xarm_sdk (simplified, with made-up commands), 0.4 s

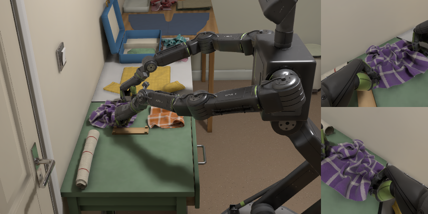R 651 -346 795, 3 14 -99, 100 0 3, 0, tips 15 34 125, 23 51 125, 6 47 124, -10 40 66, -21 39 60. L 646 -160 797, 4 -30 -95, -99 8 -7, 0, tips 15 -41 125, 25 -49 125, 6 -54 125, -10 -40 65, -21 -39 59. Base. Camera 398 1498 1828, 4 -87 -50, -100 -3 -3
right.set_servo_cartesian([650.6, -346.5, 795.5, 178.1, -8.2, 90.2])
right.set_gripper_position(1)
right.move_thumb(15.0, 34.0, 124.8)
right.move_index(23.4, 51.1, 125.4)
right.move_middle(6.4, 47.2, 124.3)
right.move_ring(-9.8, 40.1, 66.0)
right.move_little(-21.4, 39.5, 59.7)
left.set_servo_cartesian([645.7, -160.1, 797.4, -176.0, -17.0, -96.0])
left.set_gripper_position(0)
left.move_thumb(15.2, -41.2, 125.2)
left.move_index(24.7, -49.0, 125.4)
left.move_middle(6.1, -53.9, 125.4)
left.move_ring(-9.9, -40.2, 65.3)
left.move_little(-21.2, -39.4, 58.9)
base.move(0.0, 0.0, 0.0)

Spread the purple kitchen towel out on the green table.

right.set_servo_cartesian([648.4, -347.5, 794.6, 178.6, -8.0, 90.1])
right.set_gripper_position(0)
right.move_thumb(20.5, 77.7, 101.2)
right.move_index(17.7, 30.8, 115.4)
right.move_middle(4.3, 32.0, 113.2)
right.move_ring(-9.7, 40.0, 60.7)
right.move_little(-20.3, 40.5, 55.4)
left.set_servo_cartesian([644.2, -159.1, 797.0, -176.4, -16.6, -95.8])
left.move_thumb(21.5, -84.5, 99.2)
left.move_index(15.7, -27.0, 113.4)
left.move_middle(4.1, -32.9, 112.4)
left.move_ring(-9.9, -40.2, 60.2)
left.move_little(-20.3, -39.4, 54.9)
base.move(-0.2, 0.1, 0.0)
